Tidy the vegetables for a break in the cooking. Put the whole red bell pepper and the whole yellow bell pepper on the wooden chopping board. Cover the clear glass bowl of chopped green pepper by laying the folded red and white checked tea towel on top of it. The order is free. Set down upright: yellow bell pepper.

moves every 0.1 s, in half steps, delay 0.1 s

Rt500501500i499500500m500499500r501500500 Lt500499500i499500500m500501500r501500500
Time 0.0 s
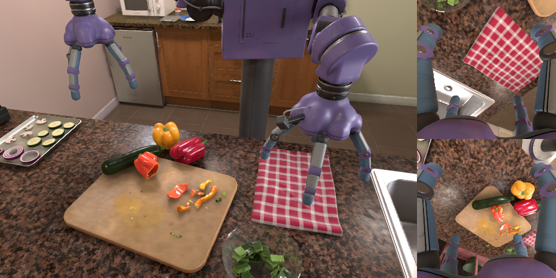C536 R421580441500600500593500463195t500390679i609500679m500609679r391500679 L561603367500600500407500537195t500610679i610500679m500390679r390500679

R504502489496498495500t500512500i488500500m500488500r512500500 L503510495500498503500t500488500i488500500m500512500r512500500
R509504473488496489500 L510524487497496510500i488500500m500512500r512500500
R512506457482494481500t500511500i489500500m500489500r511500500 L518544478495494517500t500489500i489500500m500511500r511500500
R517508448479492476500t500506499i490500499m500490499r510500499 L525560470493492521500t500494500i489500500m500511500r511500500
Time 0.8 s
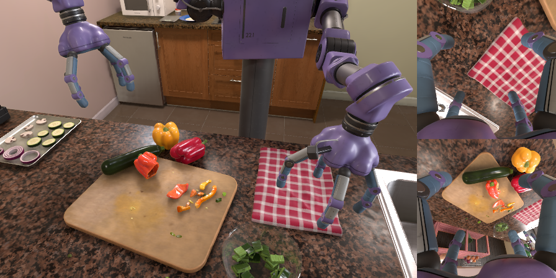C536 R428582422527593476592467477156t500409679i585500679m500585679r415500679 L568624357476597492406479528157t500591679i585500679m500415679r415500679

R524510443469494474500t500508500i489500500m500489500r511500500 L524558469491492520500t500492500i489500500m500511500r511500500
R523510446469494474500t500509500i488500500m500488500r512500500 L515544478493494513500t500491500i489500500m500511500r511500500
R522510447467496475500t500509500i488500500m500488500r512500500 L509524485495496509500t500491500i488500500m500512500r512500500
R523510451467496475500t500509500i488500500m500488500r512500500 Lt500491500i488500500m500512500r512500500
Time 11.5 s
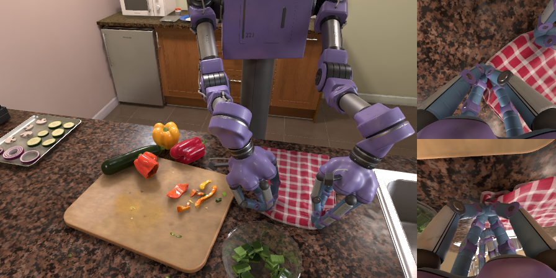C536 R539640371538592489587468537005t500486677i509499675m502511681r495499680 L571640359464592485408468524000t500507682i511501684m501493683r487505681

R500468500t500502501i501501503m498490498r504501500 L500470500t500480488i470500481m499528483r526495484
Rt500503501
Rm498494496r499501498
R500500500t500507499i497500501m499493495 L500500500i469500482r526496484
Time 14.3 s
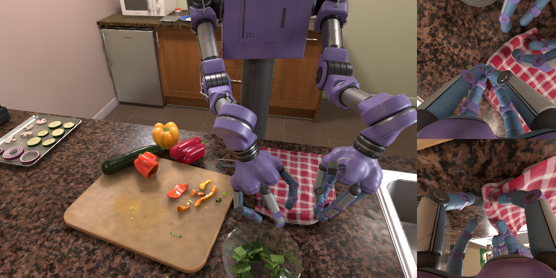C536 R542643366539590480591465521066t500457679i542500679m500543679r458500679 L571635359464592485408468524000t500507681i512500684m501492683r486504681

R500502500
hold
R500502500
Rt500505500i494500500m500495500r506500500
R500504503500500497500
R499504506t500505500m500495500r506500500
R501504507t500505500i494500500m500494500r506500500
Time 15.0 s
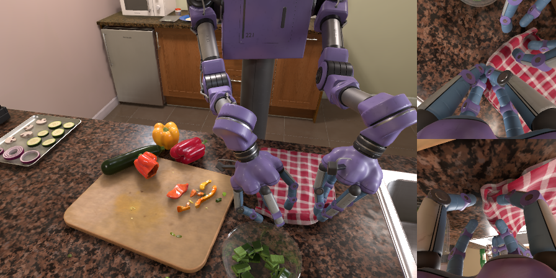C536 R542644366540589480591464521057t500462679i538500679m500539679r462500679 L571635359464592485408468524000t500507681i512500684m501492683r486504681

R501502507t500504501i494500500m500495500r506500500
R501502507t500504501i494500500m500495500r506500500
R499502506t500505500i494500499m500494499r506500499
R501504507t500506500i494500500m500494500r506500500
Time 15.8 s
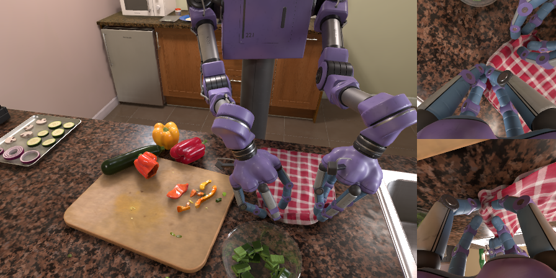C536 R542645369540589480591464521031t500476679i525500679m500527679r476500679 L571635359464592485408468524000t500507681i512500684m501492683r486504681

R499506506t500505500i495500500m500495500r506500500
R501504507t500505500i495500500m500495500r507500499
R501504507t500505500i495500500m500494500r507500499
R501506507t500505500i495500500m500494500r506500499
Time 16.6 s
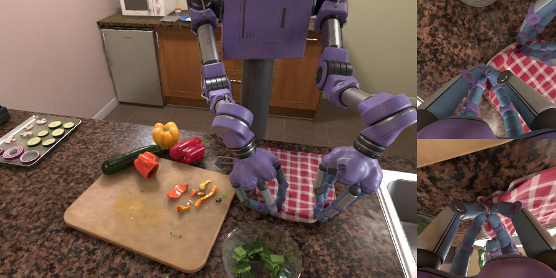C536 R542646372540589480591464521010t500486680i515502680m500515680r486501681 L571635359464592485408468524000t500507681i512500684m501492683r486504681

Rm500493499r510499500
Ri498497498m500492498r505499497
R498508501501500502500m501491500
Rm501490500
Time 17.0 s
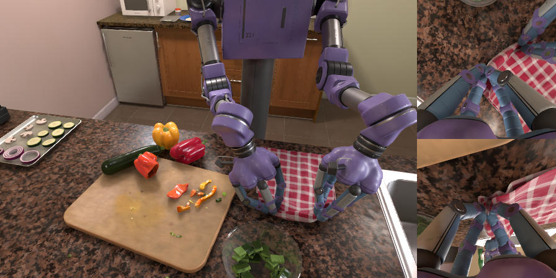C536 R542645372540589480591464521008t500485679i514502680m499512681r488501682 L571635359464592485408468524000t500507681i512500684m501492683r486504681

Rt500506497i489498495m501487494r515499494
Rt500518490i472498483m500471478r532500482
Rt500528481i459498469m500459462r545500467
Rt500531477i457498464m499455458r549500460
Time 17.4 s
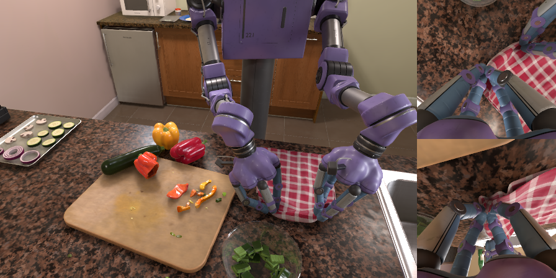C536 R542646372540589480591464521005t500485679i512502679m501509681r491500681 L571635359464592485408468524000t500507681i512500684m501492683r486504681

Rt500530478i458498465m499456460
Rm499456461
R500498500500500500500
R500492500
R500482500
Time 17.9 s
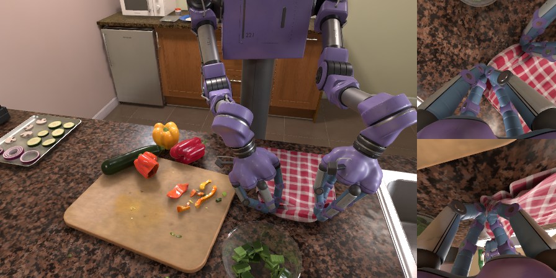C536 R542645372540589480591464521004t500486679i511502678m500509680r491500681 L571635359464592485408468524000t500507681i512500684m501492683r486504681

R500468500t500526482i463498472m500461468r544500467
R500458500t500521486i470498479m500468475r536500475
R500456500t500515491i478498486m499476483r528500483
R500464500i479498487m499477484r527500483
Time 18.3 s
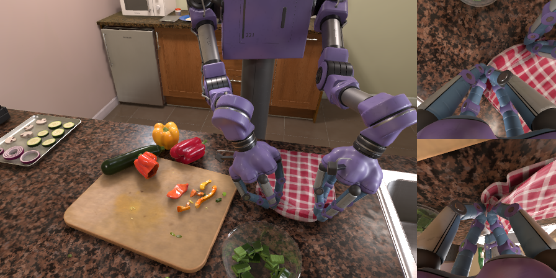C536 R542639373540589480591464521004t500486679i511502678m501509680r491500682 L571635359464592485408468524000t500507681i512500684m501492683r486504681

R500482500
Rt500515491r527500483
hold
hold
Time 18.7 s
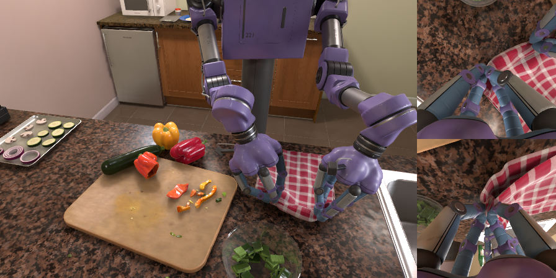C536 R542635373540589480591464521005t500485679i511502678m500510680r491500682 L571635359464592485408468524000t500507681i512500684m501492683r486504681

R500472500497498502500 L501474502493498501500
R502442499491496505500 L501444504485496504500
R502412499483494508500t500517490i476498485m500474482r530500481 L501416507478496505500
R498400497480494511500t500515491i479498487m500476484r527500483 L499400506474494506500t500477486i464500477m499534479r530496480
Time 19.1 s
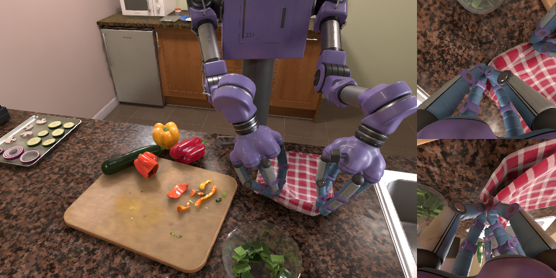C536 R542624372538589475592469525005t500485679i511502678m500510680r491500682 L571624359462589475409469525000t500507681i512500684m501492683r486504681

R495392494479494509500t500517490i477498485m500474482r529500481 L495392504474494506500t500474484i460500473m499539475r534496476
R493392491479494509500t500516490i478498486m500475483r528500482 L493392501474494506500t500471481i456500468m499543470r538496472
R489392486480492511500t500515491i479498487m500476484r527500483 L488394494475494507500t500468478i452500464m499547466r542496468
R483394482482492509500 L485394491475494507500t500465475i448500459m499550461r545496464
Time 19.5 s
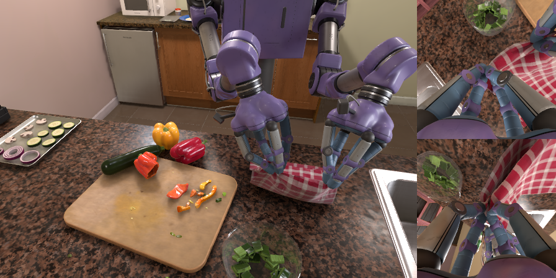C536 R540601370533587463592480534005t500485679i511502678m500510680r491500682 L570601358460581456409469527000t500507682i511500684m501493683r487504681

R480394478481492508500 L484394490474494506500t500466476i450500460m499549462r544496465
R477396475481492508500 L479398486474494506500t500472481i457500469m499541471r537496473
R476398473479492509500 L476400483474494506500t500478486i466500478m499533480r529496481
R472400468479492509500 L474400480477494506500t500481489i469500482m499529483r526496484
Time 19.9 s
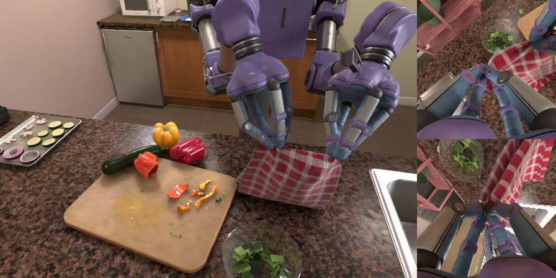C536 R535579364530583453591491541005t500485679i511502678m500510680r491500682 L566578355459569440409471529000t500506681i511500684m501492683r486504681

R468400466479492506500 L471402480477494506500
R468400466479492506500 L471402477475496504500
R467404462478494507500t500517490i476498485m500474482r529500481 L470406472475496504500t500478487i466499479m499531482r528495482
R468408457478494507500t500520488i472498482m500470479r534500478 L470410465475496504500t500475485i462499475m499535478r532495479
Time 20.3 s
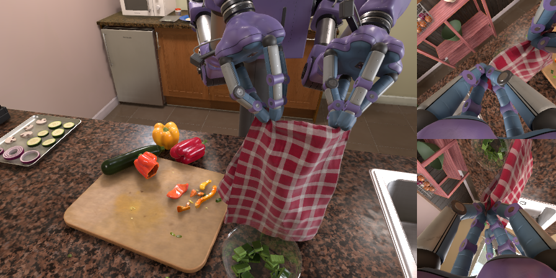C536 R529557356529577443588503547005t500485679i511502678m500510680r491500682 L559557349459556428409473531000t500507682i512501684m501493682r486505681

R465418443478494507500t500523485i469498478m500466474r538500473 L467420452474496506500t500472482i458499470m499540473r536495474
R465428431477494506500t500525483i465498474m500462470r542500469 L466430438473494504500t500469479i454500466m499544468r540495470
R466448415477496506500t500528481i462498470m500459466r545500464 L467448424470492504500t500467476i450500461m499548463r543495465
R467466407477498506500t500531478i458498466m500456462r549500459 L467466414468490502500t500464473i447500456m499552458r547496461
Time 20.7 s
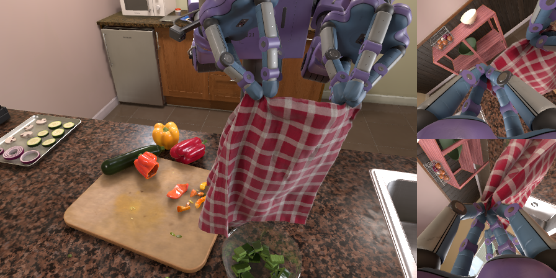C536 R520541339528568432585516550004t500486679i511502678m501510680r492500682 L551540334461538416408477532000t500506681i511500684m500492683r486504681

R468482402478498505500 L471486406468490502500t500464474
R473492402477500503500 L471494406470492504500
R475498410478502502500 L476500415474494503500
R481502421481502502500 L481502425478496502500
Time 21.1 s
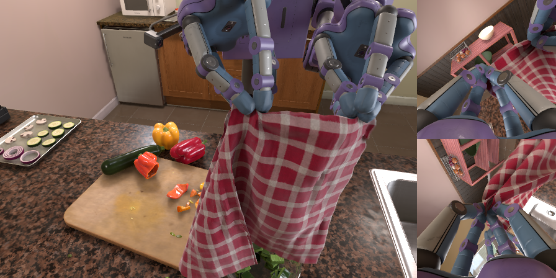C536 R515539321527560425584523549004t500486679i511502678m501509680r492500682 L546538316465523409407481531000t500506681i511500684m500492683r487504681

R482508432484502502500 L485510436482496504500
R485520443487502503500 L488522443487498503500
R487538454491500502500 L489540455488498502500
R492570468 L495572471493500501500
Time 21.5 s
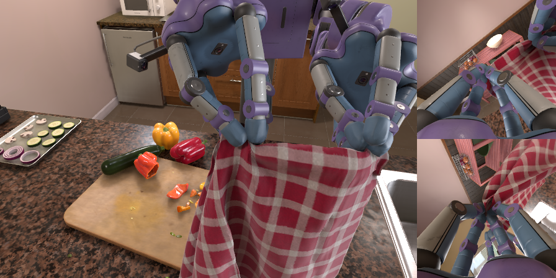C536 R512542309526554420584529547004t500486679i511502678m501509680r492500682 L543541304467513407406483531000t500506681i511500684m500492683r487504681

R496594485 L497598490498502501500
R502602506501500502500t500530479i459498467r548500460 L502600509504504502500t500465475i448500458m500552459r546496462
R504588527504498499500t500525483i466498474m499463471r541500469 L506588526508506501500t500471480i455500467m500544469r539496471
R509566549507498499500t500519488i473498482m499471479r533500478 L509566547513510500500t500477486i463500476m500536478r532496479
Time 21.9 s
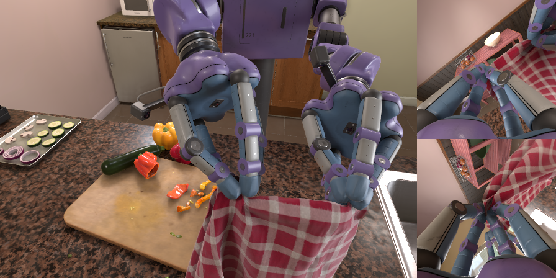C536 R512561310526555421583528547004t500486679i511502678m500510680r492500682 L543561306464515408407482533000t500506681i511500684m500492683r486504681

R510552561509498498500t500518489i475498484m500472481r531500480 L510550558514512499500t500480488i467500480m500531481r528496482
R513542574513498497500t500521487i471498480m500468477r535500475 L513540574520516499500t500476485i462500475m500536477r532496478
R513538587516498498500t500524484i467498476m500464473r540500471 L514536586526520500500t500473482i458500470m500541472r536496474
R514542594518498496500t500527482i463498472m500461468r544500466 L517540592530522502500t500470480i454500466m500545468r540496470
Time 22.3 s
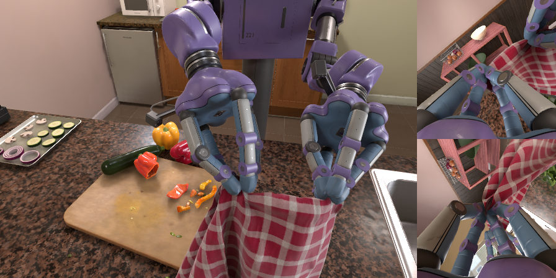C536 R514571325528560425583524550005t500485679i511502678m500510680r492500682 L545571321454527415411477540000t500506681i512500684m500492683r486504681

R516548594519498495500t500529479i460498467m500457463r547500461 L516546594532522502500t500467477i450500461m500549463r543496466
R515556590520498497500t500531478i458498466m500456462r549500459 L515554590532520502500t500465474i447500456m500552458r547496461
R514564586520498497500 L515562583532518502500
R514574578520500497500 L513572577531516501500
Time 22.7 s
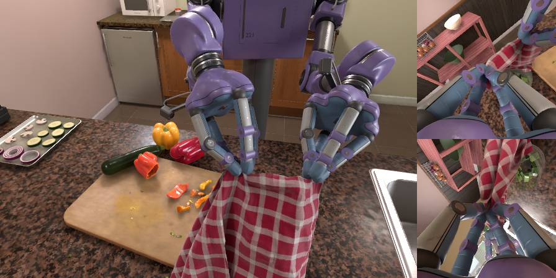C536 R517583345530568433584515553004t500486679i511502678m500509680r492500682 L548583341443543430418466545000t500506681i511500684m500492683r487504681

R512582572520500497500t500530478 L510580571531514501500
R510584561519498495500 L510582558528510500500
R507584548519498495500 L509584544526508500500
R506584536518498496500 L506584533523506500500
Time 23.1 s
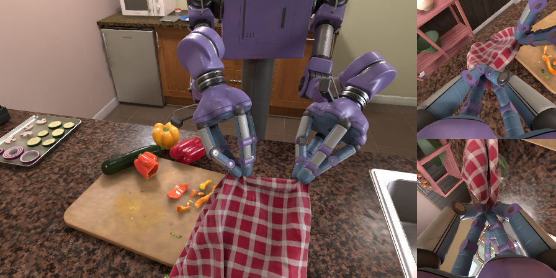C536 R519600359532575442584506554004t500486679i511502678m500509680r492500682 L550600354438555444421456544000t500505681i511499684m500492683r487504681

R507586528515498496500 L504586527522504498500
R503578520513500497500t500525483i465498474m500463470r542500468 L503576520517504499500t500471480i454501466m500545467r540496470
R501564514510500500500t500520488i472498482m500470479r534500477 L502564516514502499500t500477485i462501475m500537476r532496478
R503538510507500499500t500515491i479498487m500477484r527500483 L503540510t500482489i470501481m500529483r526496484
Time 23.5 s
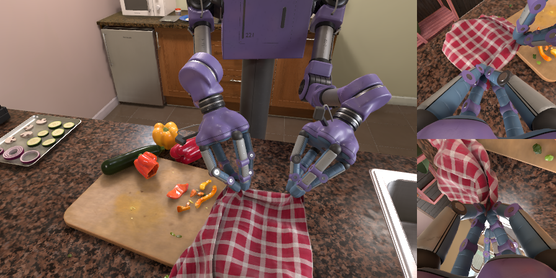C536 R520616364533579449584500554005t500486679i511502678m500510680r492500682 L551616359437562453422452540000t500505681i511499684m500492683r487504681

R501516507 L501518504504500499500
R498504501
Rm500476484 L500498500
hold
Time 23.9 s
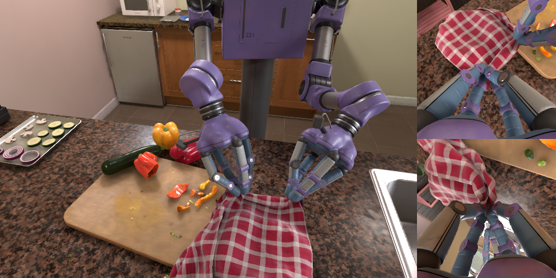C536 R520619365534580450584498554006t500485679i511502679m500510680r491500682 L551619360437563454422451539000t500506681i512499684m500492683r486504681

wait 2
Rt500513492i482498489m500480487r523500486 Lt500486491i473501484m499525486r522496486
Rt500504496i495498495m500494493r507500492 Lt500500496i490501491m499508493r509496492
Rt500495499i508498499m500508498r491500496 Lt500512499i506500495m500491497r495496497
Rt500493500i511499501m500512499r483500500 Lt500515499i511500495m500484498r491496498
Rt500492501i512499502r485500498 Lt500516502i509500497m500478499r491496500
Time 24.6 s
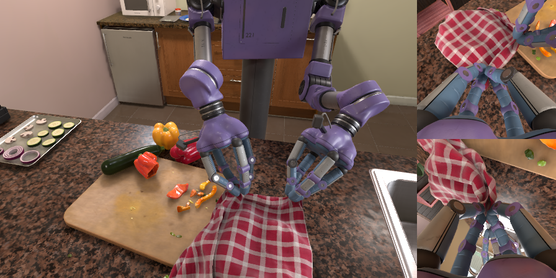C536 R520619365534580450584498554011t500483678i514500677m500513678r488500679 L551619360437563454422451539001t500510678i514500680m500490681r484502678

Rt500495501i508500502r490500500 Lt500508500m500487498
Ri503500500r498500499 Lm500497499r497500501
Ri501500500m500502500 Lm500503499r500500501
R500492510t500494500i506500500m500507500r494500500 L505492509501502502500t500507500i508500500m500496500r494500500
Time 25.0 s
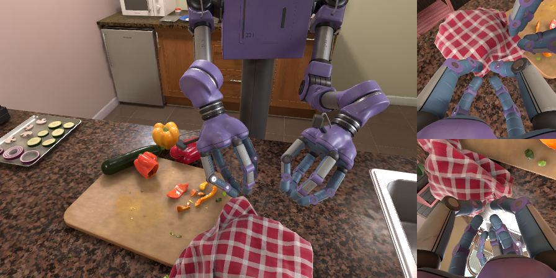C536 R520619365534580450584498554026t500477679i523500679m500522679r476500679 L551619360437563454422451539028t500522679i522500679m500475679r477500679

R498480527502502499500 L511480524
R493466549504504499500 L525468544503504500500
R484454566506506498500t500499500i501500500m500502500r499500500 L539460559r497500500
R470452575507508499500t500489500i512500500m500512500r489500500 L558462564504504499500
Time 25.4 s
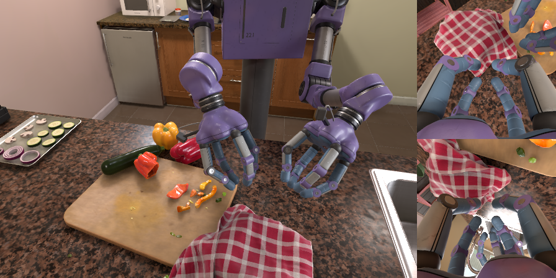C536 R518613372533580451585497552038t500471679i529500679m500529679r471500679 L555614367436563456423450540039t500529679i529500679m500471679r471500679

R457456580510510500500t500477500i523500500m500523500r477500500 L574470561506502498500
R447470581512510498500t500469500i534500500m500534500r466500500 L586478557
R438484583510510500500t500470499i532500500m500532500r468500500 L589480557503502498500
R436496584511510501500r479500500 L586482554505502496500
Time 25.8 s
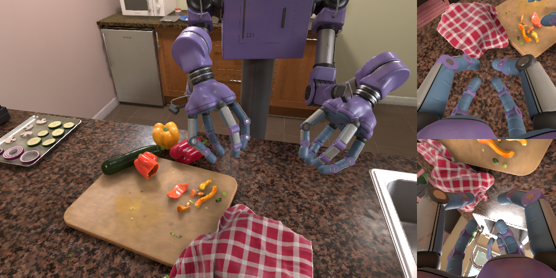C536 R507605392530583453589493544098t500441679i558500679m500558679r442500679 L573607381437565457422450539039t500529679i530500679m500470679r470500679

R436506584512512503500 L584484551505500496500
R435512582512512503500t500497500 L569486542503500498500
R434514584512512503500i501500500 L551488531502500496500
R432514582514512504500 L528494516
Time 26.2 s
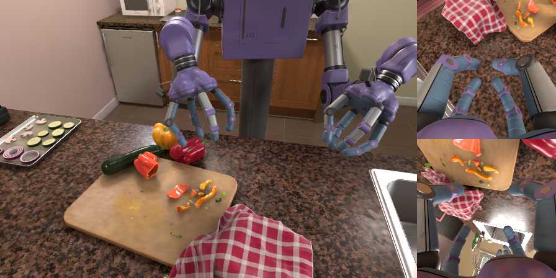C536 R494607410524587456593492535118t500431679i569500679m500569679r432500679 L588604390439567458421452538039t500529679i530500679m500470679r470500679

R435514582516512508500 L511498507
R437512581517512509500
R437512578517512509500 L500500500
R440514576519512511500
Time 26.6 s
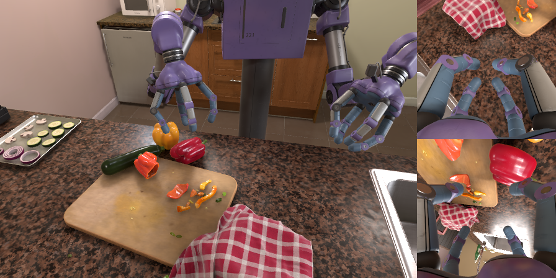C536 R482609425516591462596495527118t500431679i569500679m500569679r432500679 L589604391439567458421452538039t500529679i530500679m500470679r470500679

R443516573520512512500
R445516569518510513500
R444524568518510513500
R447530565521510514500
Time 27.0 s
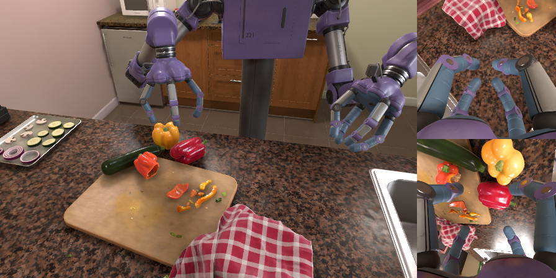C536 R470612440504596472598501518118t500431679i569500679m500569679r432500679 L589604391439568459421452538039t500529679i530500679m500470679r470500679

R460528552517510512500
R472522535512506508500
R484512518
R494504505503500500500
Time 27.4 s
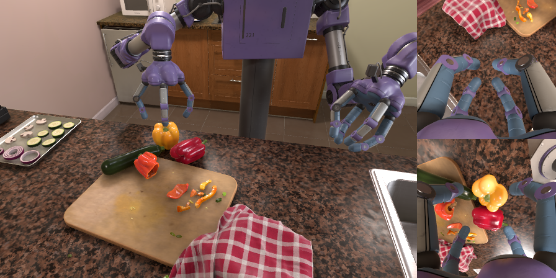C536 R462618450495598482599507513118t500431679i569500679m500569679r432500679 L589604391439568459421452538039t500529679i530500679m500470679r470500679

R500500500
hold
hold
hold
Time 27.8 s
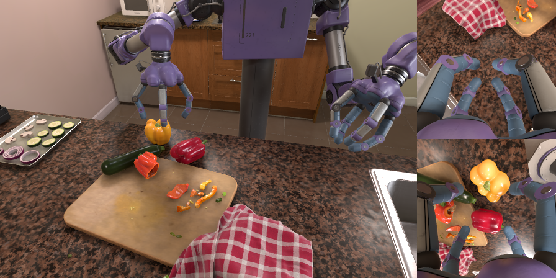C536 R462618451495598483599507513118t500431679i569500679m500569679r432500679 L589604391439568459421452538039t500529679i530500679m500470679r470500679

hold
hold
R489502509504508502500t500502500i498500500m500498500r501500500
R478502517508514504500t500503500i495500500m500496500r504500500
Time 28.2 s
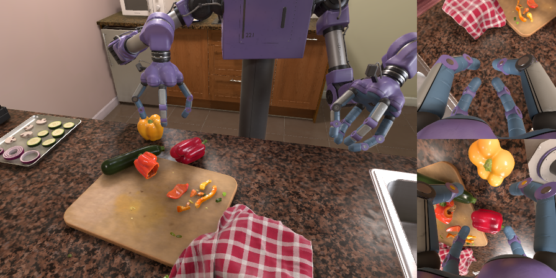C536 R462618451495598483599507512118t500431679i569500679m500569679r432500679 L589604391439568459421452538039t500529679i530500679m500470679r470500679

R461502528515520506500t500501500i499500500m500499500r501500500
R453506535518524506500t500504500i495500500m500495500r506500500
R460530530515524506500t500500501i501500500m499500500r499500500
R473556521511522501500t500500501r499500500
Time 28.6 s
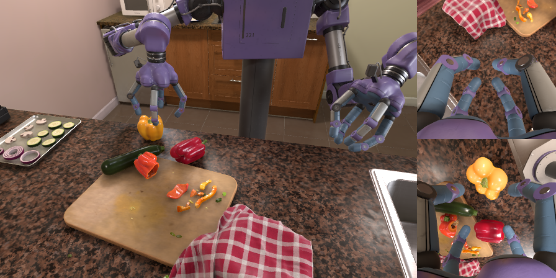C536 R453621458489599496599511495111t500435679i565500679m500565679r436500679 L589604391439568459421452538039t500529679i530500679m500470679r470500679

R485568510506518498500t500499500m500502500
R491566502502512499500t500507499i493500500m500494500r506500500
R497556500500508500500t500512499i488500500m500488500r512500500
R497544500t500501500i488500500r512500500
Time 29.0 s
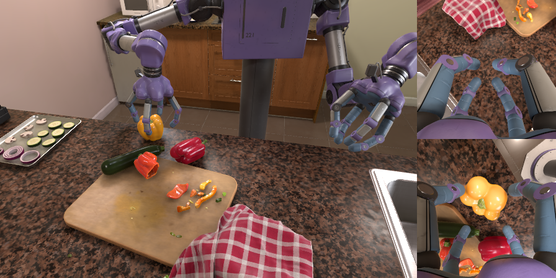C536 R450633459489599500598511486108t500436679i563500679m500564679r436500679 L589604391439568459421452538039t500529679i530500679m500470679r470500679

R497524500500502500500t500496500i500500499m500488500r512500500
R500508500i504500500m500488500r512500500
Rt500497500m500488500r512500500
Rm500501500r512500500
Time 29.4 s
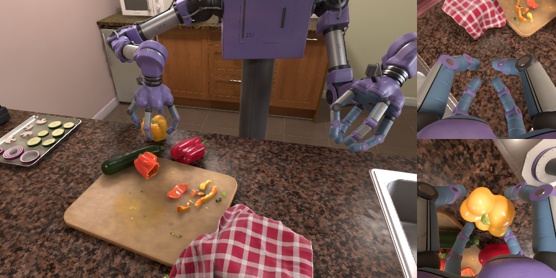C536 R450638459489599500598511485094t500435679i561500679m500548679r453500679 L589604391439568459421452538039t500529679i530500679m500470679r470500679

Ri501500500m500505500r512500500
Ri499500500m500502500
Rt500505499i493500499m500490498r503500498
Rt500505500i495500500m500495500r505500500
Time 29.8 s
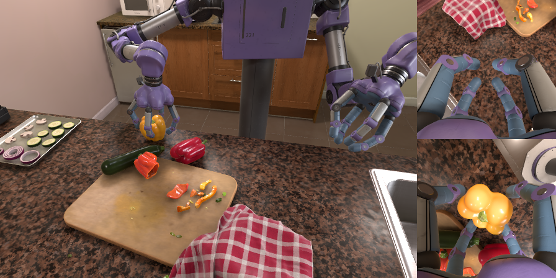C536 R450638459489599500598511485094t500436679i560500679m500549679r463500679 L589604391439568459421452538039t500529679i530500679m500470679r470500679

Rt500512500i488500500m500488500
Rt500499500i501500500m500501500
Rt500503499i495500499m500495498r503500498
Rt500506498i489500497m501489495r509500495
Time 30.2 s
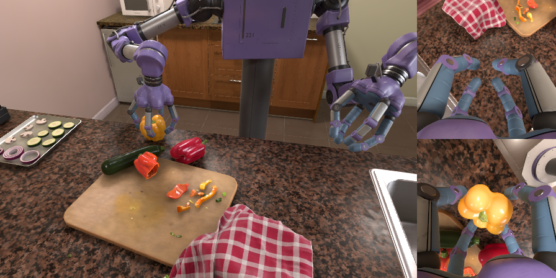C536 R450637459489599500598511485089t500437679i557500680m500546680r465500680 L589604391439568459421452538039t500529679i530500679m500470679r470500679

Rt500512497i483500495m500484494r513500493
Rt500511498i484500496m500485495
hold
hold
R500478500
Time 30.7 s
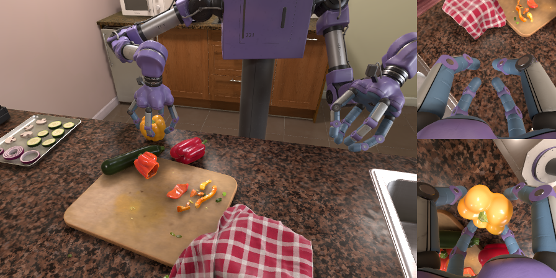C536 R450638459489599500598511485086t500439678i556500678m500544678r466500678 L589604391439568459421452538039t500529679i530500679m500470679r470500679

R500454500m501486496
R500426500501500502500
R500406497
R501398489499498498500
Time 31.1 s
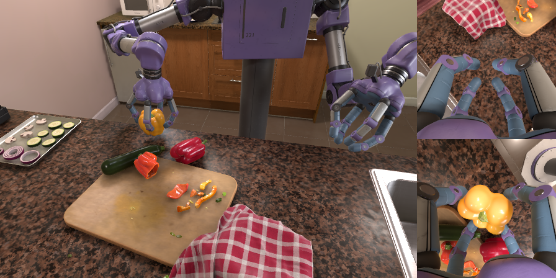C536 R450626459489599501598511485085t500439678i556500678m500544678r466500678 L589604391439568459421452538039t500529679i530500679m500470679r470500679

R501402479495496497500
R504428456488496492500
R507454435486496488500
R509476421483496488500
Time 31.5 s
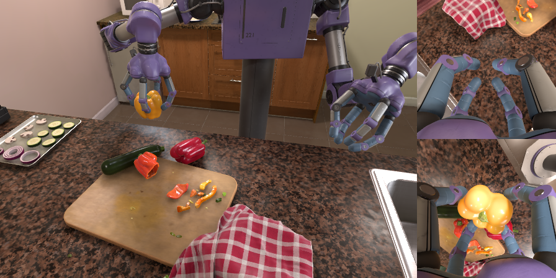C536 R451608452493600494599506486085t500439678i556500678m500544678r466500678 L589604391439568459421452538039t500529679i530500679m500470679r470500679

R511490412480494488500
R512500406478494489500
R514504399480496491500
R516504395479496493500
